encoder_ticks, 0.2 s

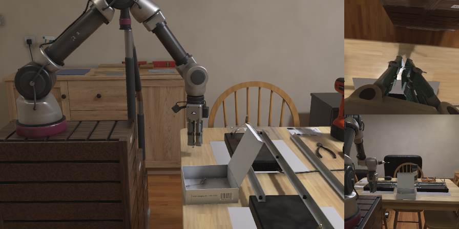R joints -98 42 103 -1 35 21, 251 488 59, 1 0 -100, -98 21 -1, 12. Camera 1578 421 552, -96 -1 -28, -1 100 -1
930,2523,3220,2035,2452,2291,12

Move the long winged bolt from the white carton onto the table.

914,2554,3219,2044,2422,2203,0
